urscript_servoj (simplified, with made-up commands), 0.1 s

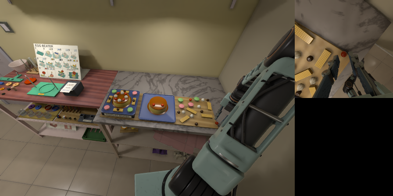R joints 52 39 6 101 -6 41 11, 367 -371 66, -1 1 -100, -81 -59 0, 29. Torso joints 377. Base. Camera 0 127 694, 69 -7 -72, -10 -99 0
servoj([0.9144, 0.6775, 0.1051, 1.7669, -0.1004, 0.7112, 0.1902])
rq_move(201)
set_torso([0.377])
set_base([0.000, 0.000, 0.0000])

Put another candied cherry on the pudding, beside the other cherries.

servoj([0.9122, 0.6897, 0.1028, 1.7664, -0.1015, 0.6994, 0.1915])
set_base([0.000, 0.000, 0.0002])
